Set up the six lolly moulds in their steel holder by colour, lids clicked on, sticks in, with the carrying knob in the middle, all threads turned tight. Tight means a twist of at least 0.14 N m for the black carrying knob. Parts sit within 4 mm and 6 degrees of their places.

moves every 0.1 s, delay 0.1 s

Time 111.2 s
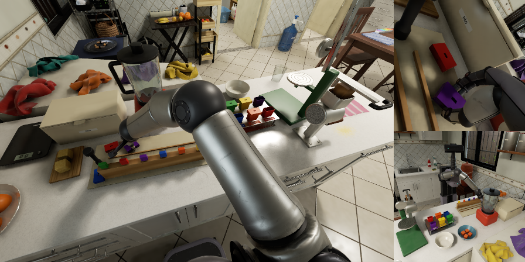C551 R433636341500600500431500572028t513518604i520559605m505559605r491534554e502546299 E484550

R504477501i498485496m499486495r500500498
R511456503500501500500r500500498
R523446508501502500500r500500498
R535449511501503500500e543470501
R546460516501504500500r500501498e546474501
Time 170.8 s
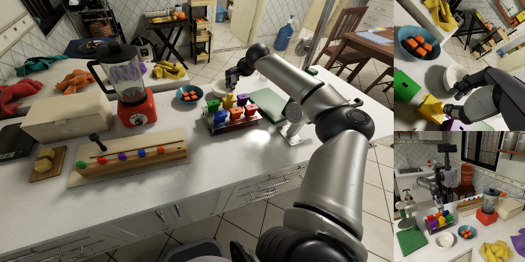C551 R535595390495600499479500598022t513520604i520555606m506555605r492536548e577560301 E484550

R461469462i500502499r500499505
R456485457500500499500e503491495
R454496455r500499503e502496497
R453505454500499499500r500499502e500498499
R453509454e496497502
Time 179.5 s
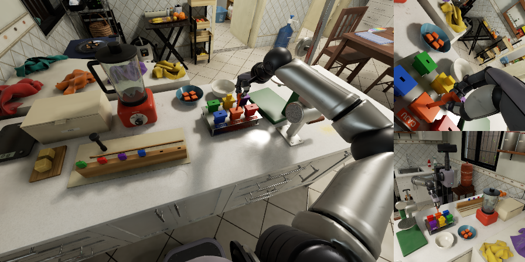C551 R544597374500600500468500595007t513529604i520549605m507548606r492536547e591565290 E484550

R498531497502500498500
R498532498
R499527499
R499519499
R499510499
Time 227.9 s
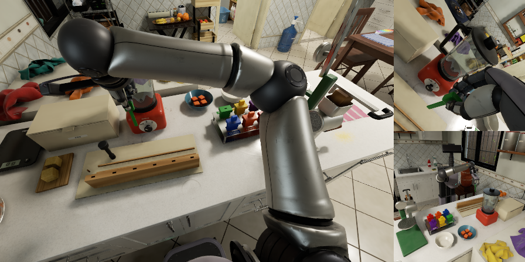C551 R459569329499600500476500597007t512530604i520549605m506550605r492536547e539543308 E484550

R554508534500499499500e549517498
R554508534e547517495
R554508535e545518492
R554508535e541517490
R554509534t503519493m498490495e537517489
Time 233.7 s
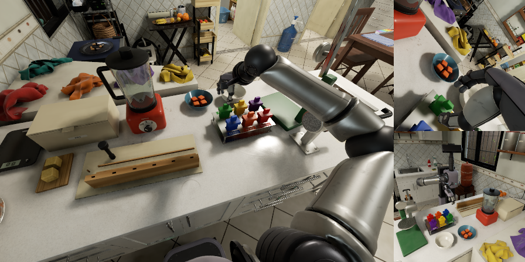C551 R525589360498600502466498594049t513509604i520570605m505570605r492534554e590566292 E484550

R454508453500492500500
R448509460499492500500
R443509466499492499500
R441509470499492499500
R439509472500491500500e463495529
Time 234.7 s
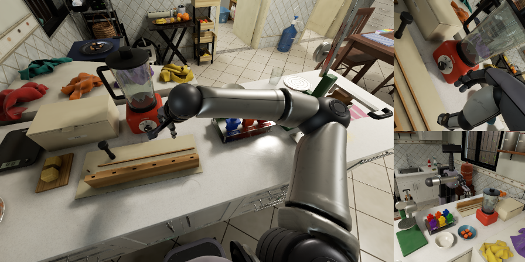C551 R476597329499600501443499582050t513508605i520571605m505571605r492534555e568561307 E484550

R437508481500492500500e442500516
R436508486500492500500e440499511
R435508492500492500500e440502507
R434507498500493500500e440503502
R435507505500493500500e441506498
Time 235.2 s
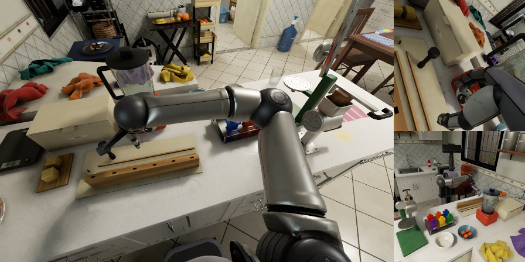C551 R447601323500600500434500575050t513508605i520571605m505571605r492534555e541561314 E484550

R435506510500493500500e440506493
R436506514501494500500e441507488
R441505515501495500500e444510485
R460503511501496501500e462506488
R481501505e482503494
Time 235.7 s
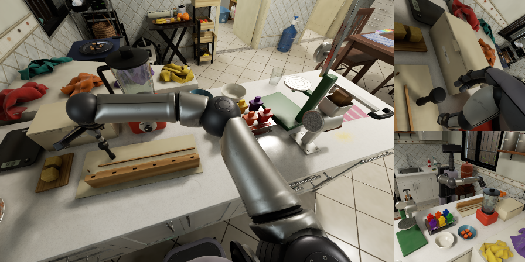C551 R419604327501600500427501568050t513508605i520571605m505571605r492534555e514563311 E484550

hold
hold
hold
R500499500
hold
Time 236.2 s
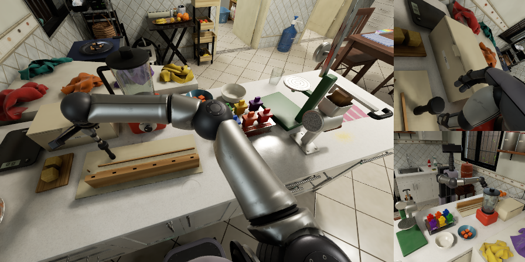C551 R417604328500600500426500567050t513508605i520571605m505571605r492534555e510564309 E484550

hold
R501499500
hold
hold
hold
R500517499
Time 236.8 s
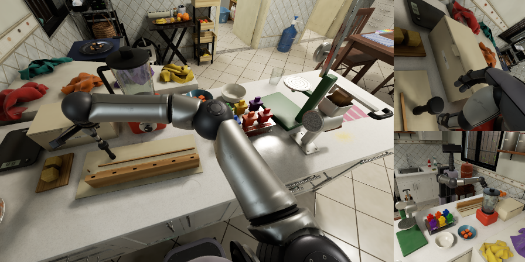C551 R417604329500600500426499567050t513508605i520571605m505571605r492534555e510564309 E484550

R500533499500501499500
R501537499e500518502
R500527499
R500514499
hold
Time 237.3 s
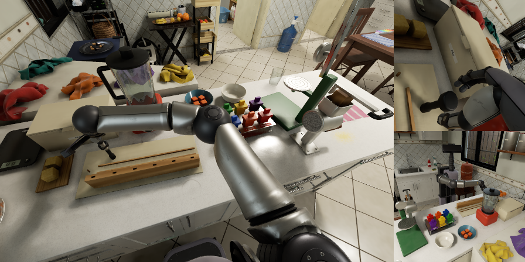C551 R417615329501600500426500568050t513508605i520571605m505571605r492534555e510569310 E484550

hold
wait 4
R500499498
hold
hold
hold
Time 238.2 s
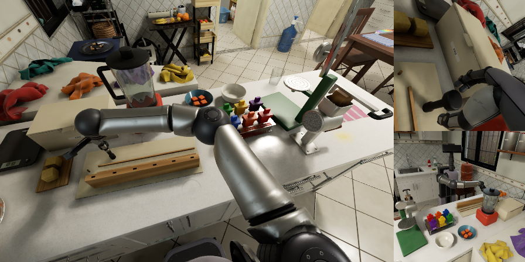C551 R417616328501600500426500568050t513508605i520571605m505571605r492534555e510570310 E484550

Rt500504500i500496500m500496500
Rt500505500i500495500m500495500
Rt500505500i500495500m500495500
Rt500504500i500495500m500495500
Rt500504500i500495500m500495500
Rt500504500i500495500m500495500
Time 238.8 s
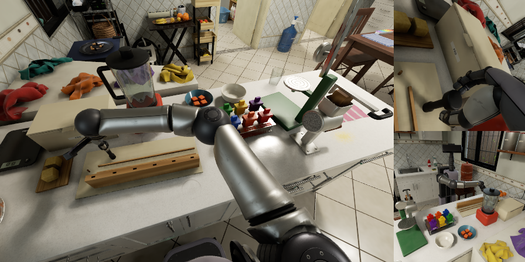C551 R417616328501600500426500568039t513513605i520565605m505565605r492534555e510570310 E484550

Rt500504500i500495500m500495500
Rt500504500i500495500m500495500
Rt500504500i500495500m500495500
Rt500504500i500495500m500495500
Rt499500500i500494500m500499500
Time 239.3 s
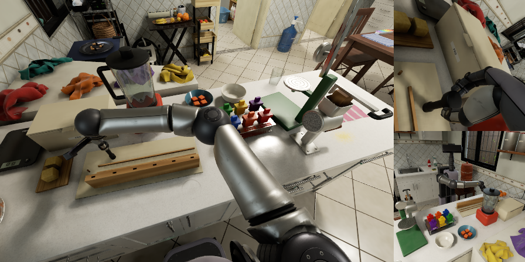C551 R417616328501600500426500568027t513518605i520557605m505558606r492534555e510570310 E484550

Rt500504499i500498499m500498499
Rt501513497i499495499m500495498r500500499
Rt502521494i499493497m500491496r500500497
R501496499t502516496i499494498m500493497
R506478501500499500500t501516496i499492497m500492497
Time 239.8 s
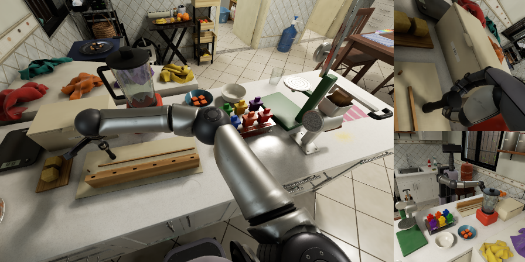C551 R417616328501600500426500568024t513520604i520556605m505557605r492534553e510570310 E484550

R513457504500498500500i498492498r500500498e514480503
R527448508500497500500r500500498e527479507
R540453511500495500500r500500498e539484510
R551465516500494500500t502517496m500491497r500500498
R557475518500493500500t502519495i499490497m500490497r500500498
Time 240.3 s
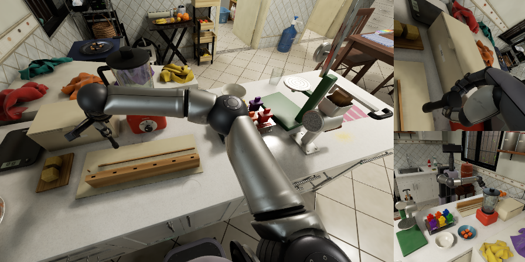C551 R428599332500600500423500564024t513520604i520556605m505557605r492534550e519563312 E484550

R560483519500493500500t502521494i499489497m500489496r500501498e558499506
R561488519500493500500e558506503
R562492519499493500500m499489496r500501499
R562494519499493499500r500501499
R562495519500493499500e553509491
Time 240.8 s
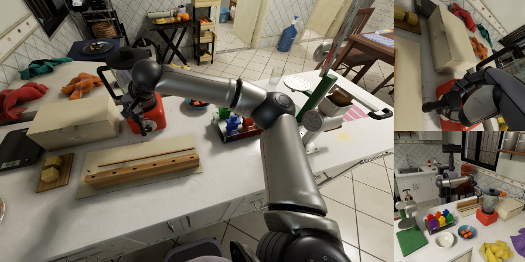C551 R455592341500600500417500556023t513520604i521555605m505556605r492535548e544563314 E484550

R562495519500493499500
R562495519500493500500
R561494519500492500500
R561494519500492500500e538508483
R561494520500493499500e532510484
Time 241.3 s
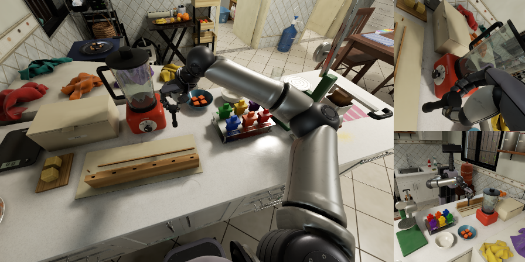C551 R483590350499600500411499545023t513520604i520555605m505556605r492535548e566566309 E484550

R561495520500493499500
R561495520500493499500
R562495519500493499500
R561494519500493500500
R561494519500492500500e511501492
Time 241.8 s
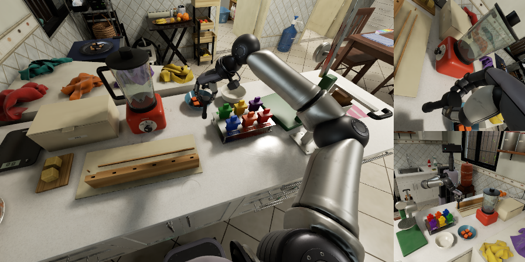C551 R514588360500600500406500534023t513520604i520555605m505556605r492535548e581569301 E484550

R561494520500492500500e506502495
R562495520500493499500e502501498
R561494520500493499500
R561494520501493499500
R557494518501493499500
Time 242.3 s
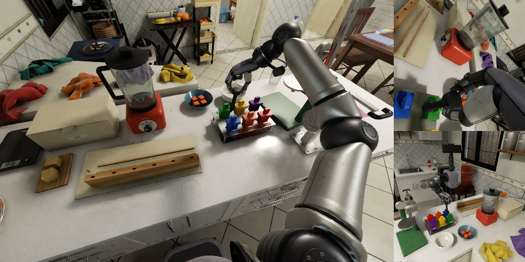C551 R540586369500600500403500524023t513520604i520555605m505556605r492535548e582569300 E484550

R539496512
R518498505500497499500
hold
hold
hold
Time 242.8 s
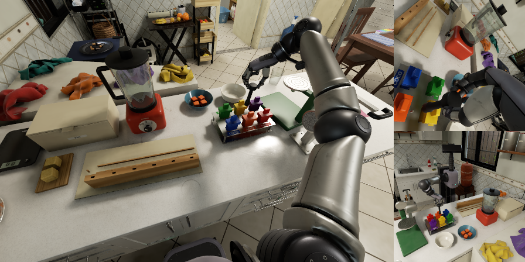C551 R553585373500600500402500518023t513520604i520555605m505556605r492535548e578566302 E484550

hold
hold
hold
R498499498
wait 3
R498512498
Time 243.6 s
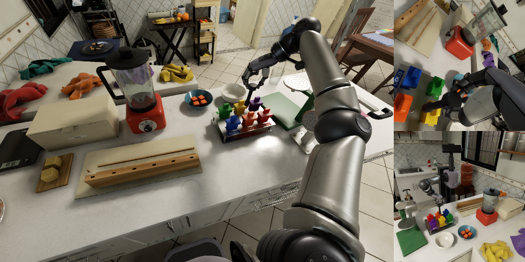C551 R552585373500600500402500519023t513520604i520555605m505556605r492535548e578566302 E484550

R498525498500500498500
R498535498t503522493r499501499
R499536499e508517496
R499528499
R499519499
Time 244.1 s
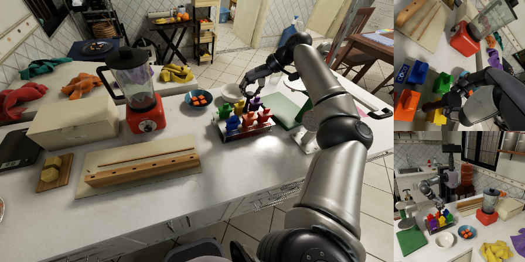C551 R552596373502600500402502519023t513520604i521555605m505556605r491536547e581570300 E484550

R499511499
R499508498
hold
R499502499
hold
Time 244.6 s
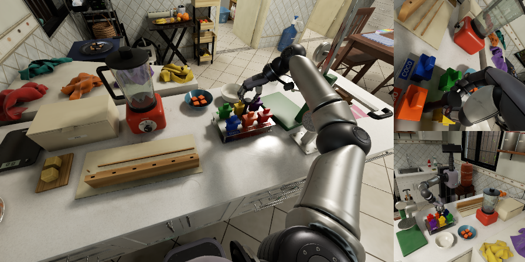C551 R552603373502600500402502519023t514520604i521555605m505556605r491536547e582573300 E484550

hold
hold
R499500499
R499502499t501521493i498489496
hold
hold
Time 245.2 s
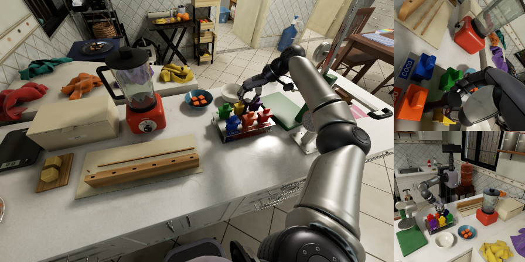C551 R552603373502600500402502519023t514520604i520555605m505556605r491536547e582573300 E484550

hold
hold
hold
R499499500500521500500
R499499500500542500500
R499499500501557500500
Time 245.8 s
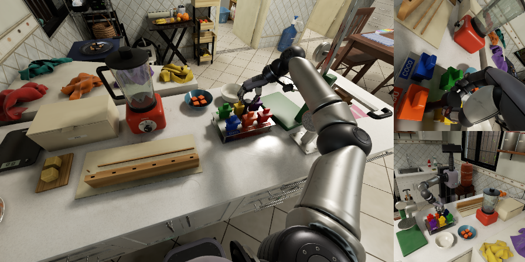C551 R552604373502600500403502524023t514519604i520554605m505555605r491536547e583574298 E484550

R499499500502560500500e527501471
R499499500502560501500
R499499499502560501500
R499499499502560501500
R499499499501560500500
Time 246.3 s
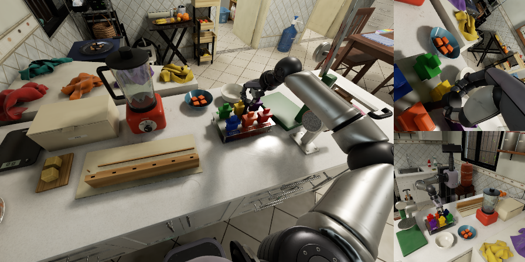C551 R552604373502600499459502591023t512520604i520554605m505556605r491536547e594573287 E484550

R499499500501561500500e487500517
R500499499501561500500
R500499499502561500500
R500499499501561499500
R499500498501561499500
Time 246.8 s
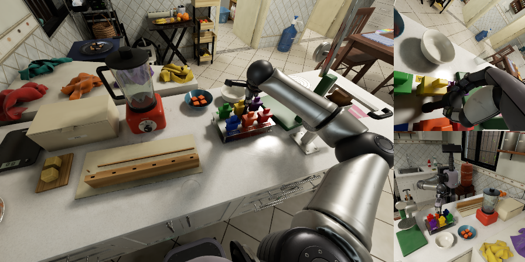C551 R553604373501600500549500587023t512520604i520555605m505556605r491536547e588572294 E484550

R499500498500561499500e459486530
R499500497500561499500e457478526
R499499497500557499500e456475523
R498499497501540499500
hold
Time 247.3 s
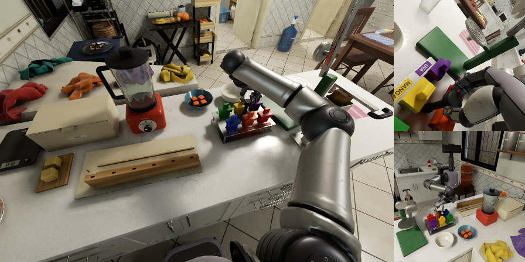C551 R553604373502600500599499513023t512520604i520555605m505557605r491536547e570565307 E484550

R498499497500506500500
Rt504520494
hold
Rt503516496i498491498m500491497
Rt500505499i499497499m500497499
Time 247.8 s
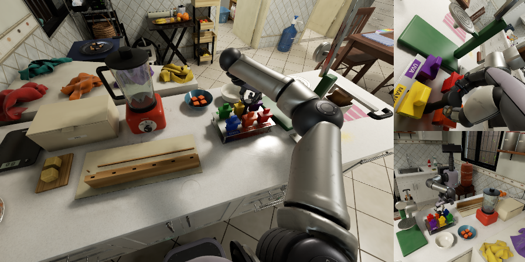C551 R553604373502600500600498495023t513521604i521556605m505557605r491536547e566564308 E484550

Rt499499500i500501500m500501500
Rt499498500i500502500m500502500
Rt499497500i500503500m500503500
Rt499496500i500503500m500504500
Ri500504499m500504499r500499504
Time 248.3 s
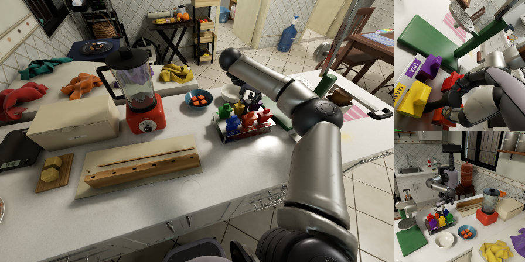C551 R553604373502600500600498495028t513519604i521559606m505560606r491536547e566564308 E484550

Rt500498500i499504499r501497505
R500499499500497500500i499502500m500501500r501498506
R500499500500478500500r501499505e516486489
R500499500499456500500r500500504
R500499498498440500500
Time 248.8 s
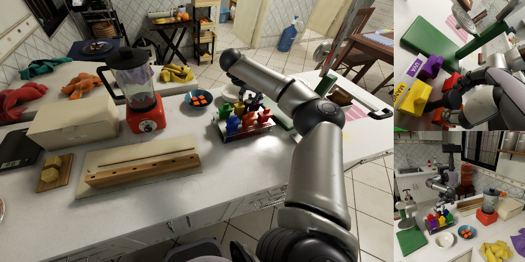C551 R553604373502600500600498503035t512516604i520563605m505563605r492534553e568563307 E484550

R500499497498435500500
R499499499499434501500
R498499500499434501500
R498499499499434500500
R498498499499434500500
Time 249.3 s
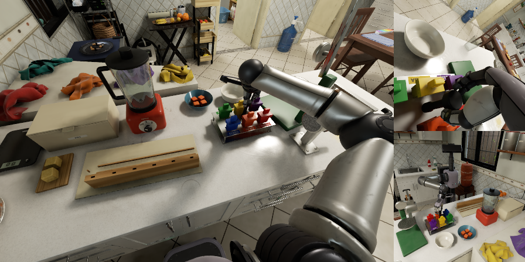C551 R553604373502600499553500585035t512516604i520563605m505563606r492534555e587562294 E484550

R499498499499435500500
R499498500500436501500e509511491
R499498501500437501500
R499499500500437501500
R499499500500435500500
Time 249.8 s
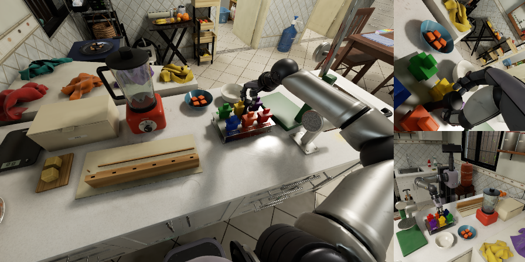C551 R552604373502600498457502590035t512516604i520563605m505563606r492534555e594567286 E484550

R498499499499434500500
R497499499499435501500
R497498500499437501500e447501544
R498499499500451501500
R498499498500472501500
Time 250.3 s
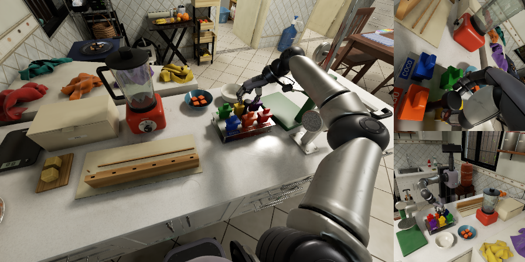C551 R552604373502600499400502504035t512516604i520563605m505563606r492534555e576566304 E484550

hold
hold
Rt500501501
Ri500499500m500499500
Rt500505500i500495500m500494500
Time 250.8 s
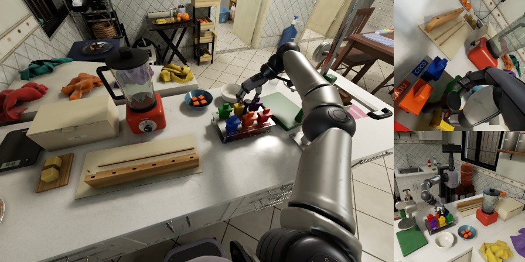C551 R552604373502600500401502488035t512515604i520563605m505563606r492534555e572566306 E484550

Rt500506500
Rt500501500i500495500m500494500
Ri500495500m500494500
R498499499i500495500m501494500
Ri500495500m501499499
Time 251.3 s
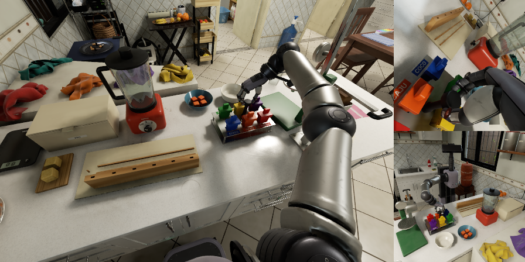C551 R552604373502600500401502488027t512517605i520557605m505556606r492534555e572566305 E484550

Rt500503499i500499500m500498499
Rt500510498i500498499m500497498
Rt501514497i499496498m499494498r500500498
hold
R499499499500513500500i499495499r500500497
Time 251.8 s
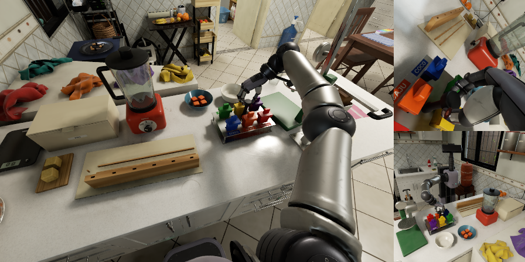C551 R552604373502600500401502488025t513518604i520555605m505555605r492534554e573566305 E484550

R499499499501533500500t501511498m500494498
R500499499501551500500t501512498r500500498
R500499499502561500500r500500498
R500499499502564500500t501513497i499494498m500493497r500500498e538504461
R499499498502565500500t502514497i499493498m500492497r500500498
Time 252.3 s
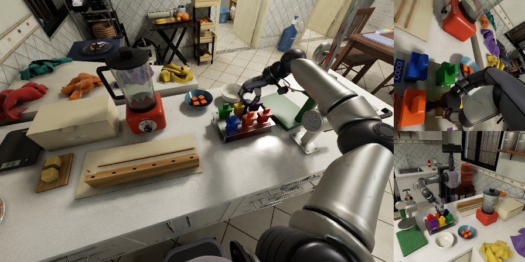C551 R552604373503600499413503549024t512518604i520555605m505555605r492534551e587566294 E484550

R499499498502564500500t502515497r500500498
R499499499502563500500t503515497i499493498m500491497r500501498
R499499498502563500500r500501498
R499499498502565500500
R499499498502567500500e481489521
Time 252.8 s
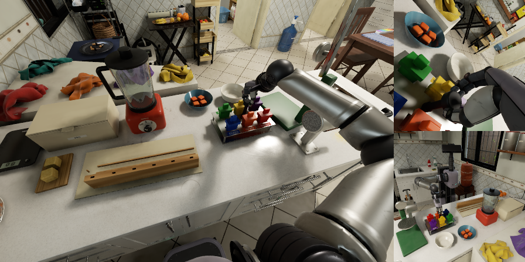C551 R552604373502600499492501600024t510519604i520555605m505556606r492535548e594565286 E484550

R499499498502567499500t505513497i499492498r500501499
R498499498501567499500
R498499498501567498500e458487535
R498499498501567498500
R497500498501567498500e447488533
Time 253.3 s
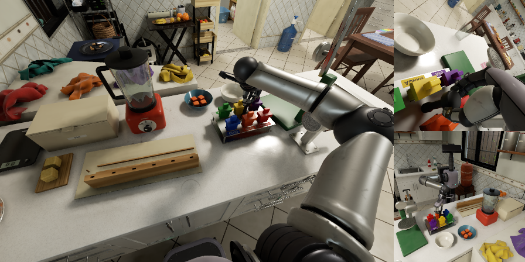C551 R553604373501600500587499549024t512519604i521556605m505555606r492536547e578559301 E484550

R497500498501560499500e448485526
R497499499500540499500
hold
hold
hold
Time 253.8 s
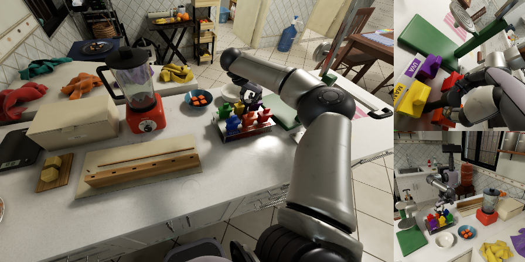C551 R553604373502600500600498495024t512520604i521556606m505556606r492536547e564555307 E484550

Rt503512498
Rt501505499i499496499m500496499
Rt500499500i500501500m500501500
Rt500498500i500502500m500502500
Rt500497500i500503500m500503500
Rt500496500i500503500m500503500
Rt500497500i500505500m500506499r500499503
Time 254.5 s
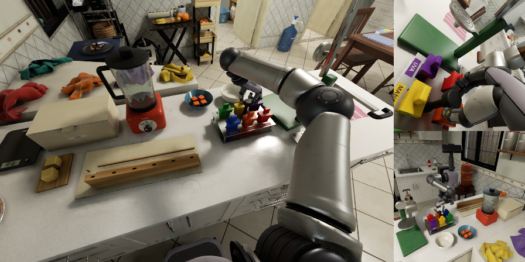C551 R553604373502600500600498495029t512517604i521559606m505559606r492536547e564555307 E484550

Rt500499500i499504500r500499504
Ri499502500m500503499r500499504
Rm500500499r500499505
Rm500499500r500499504
R500498499500484500500m500499500r500499504e511490492
